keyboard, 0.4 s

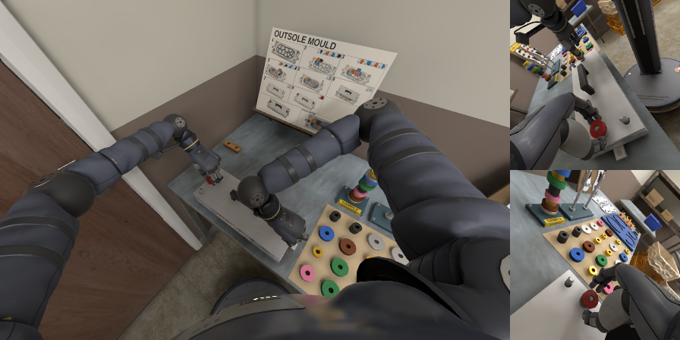R 99 544 186, 0 100 0, 93 0 -37, 39, tips 15 20 124, 24 74 126, 6 74 125, -10 41 66, -22 39 60. L -167 547 384, 1 100 0, -85 1 52, 26, tips 16 -26 124, 24 -67 125, 6 -67 125, -10 -42 57, -22 -42 51. Base. Head -14 52. Camera 629, 0 79 61, 100 0 0

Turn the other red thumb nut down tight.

R> f3 q31 L> r1 s1 e35 x15 ring 0 -2 -1
